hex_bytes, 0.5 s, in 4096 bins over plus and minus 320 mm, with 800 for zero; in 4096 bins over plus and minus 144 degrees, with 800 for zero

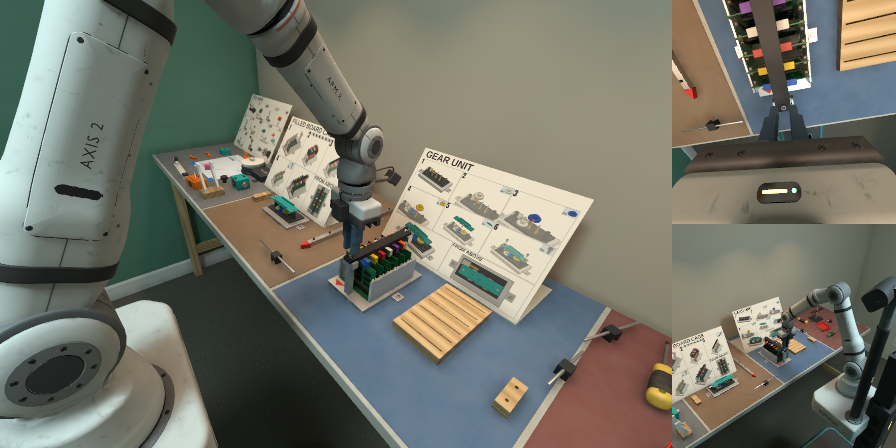R 45 371 543, 0 100 0, 54 0 -84, 15. Base. Camera 517, 2 51 86, 100 -3 0

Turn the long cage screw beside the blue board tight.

800800854800800800DC4800800800
